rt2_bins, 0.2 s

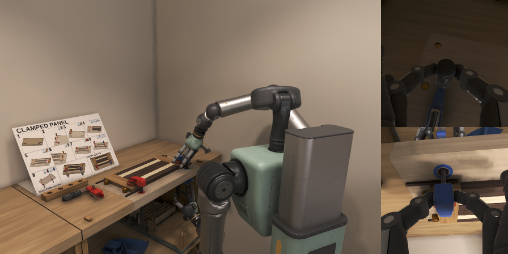R 548 136 915, 36 21 -91, -51 86 0, 18, tips 0 -19 144, 23 78 146, 0 16 145, -23 89 140. L 599 167 702, 78 29 55, -35 94 0, 17, tips 0 19 145, 23 -81 144, 0 -15 146, -23 -78 145. Base. Camera -655 650 1413, 89 -39 -24, -40 -92 1

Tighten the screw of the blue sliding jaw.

0 128 128 128 128 128 128 248 128 128 128 128 128 128 128 128 128 128 128 128 128 128 128 128 128 128 244 128 134 130 128 128 128 128 121 130 128 128 128 128 128 128
